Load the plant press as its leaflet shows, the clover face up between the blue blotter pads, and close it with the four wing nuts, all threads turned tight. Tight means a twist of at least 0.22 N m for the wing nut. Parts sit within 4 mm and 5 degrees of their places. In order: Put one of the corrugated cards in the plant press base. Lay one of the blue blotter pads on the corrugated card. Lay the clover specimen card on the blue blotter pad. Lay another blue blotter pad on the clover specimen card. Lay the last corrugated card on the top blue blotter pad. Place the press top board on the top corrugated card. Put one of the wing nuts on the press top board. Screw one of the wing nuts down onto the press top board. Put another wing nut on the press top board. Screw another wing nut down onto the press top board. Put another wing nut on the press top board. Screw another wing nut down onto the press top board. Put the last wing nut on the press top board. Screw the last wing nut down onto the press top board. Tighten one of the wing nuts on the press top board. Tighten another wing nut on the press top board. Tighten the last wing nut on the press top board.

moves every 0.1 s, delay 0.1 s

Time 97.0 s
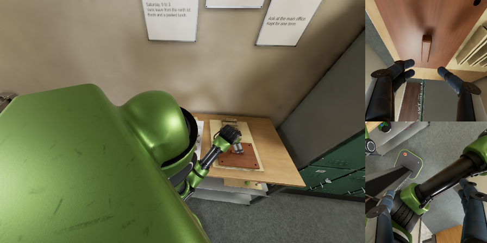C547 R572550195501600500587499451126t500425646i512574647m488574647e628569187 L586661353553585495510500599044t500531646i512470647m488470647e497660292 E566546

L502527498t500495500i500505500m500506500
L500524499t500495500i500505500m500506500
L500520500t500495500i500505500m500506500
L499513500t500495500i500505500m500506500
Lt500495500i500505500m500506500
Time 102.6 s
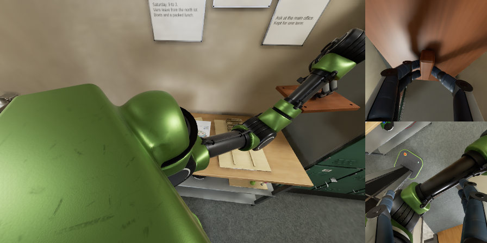C547 R571550194501600500587499451126t500425646i512574647m488574647e627568186 L647573366553585504494500600016t500516644i512484646m488484646e569593324 E566546

B452528495
B448530494
Lt500473487m500527487 B444532494
B440533494
B438535493
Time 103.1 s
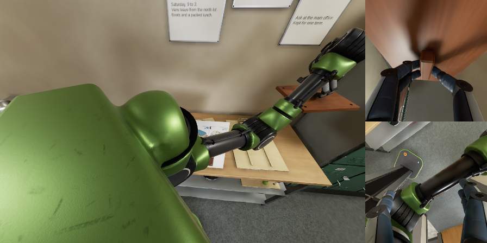C547 R571550194501600500587499451126t500425646i512574647m488574647e627568186 L647573366553585503494500600016t500516644i512484646m488484646e569593324 E566546

B436536493
B435537493
B435537494
B435537493
B436537493
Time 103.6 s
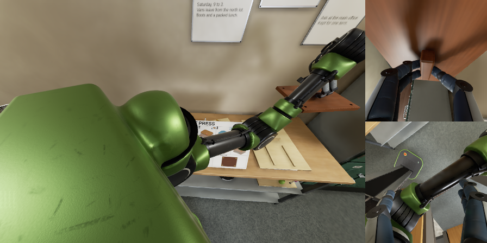C547 R571550195501600500587499451126t500425646i512574647m488574647e627569186 L647573366553585503494500600016t500517644i512484646m488484646e570593324 E566546

B437536493
B439535494
B442533494
B445531494
B449529495
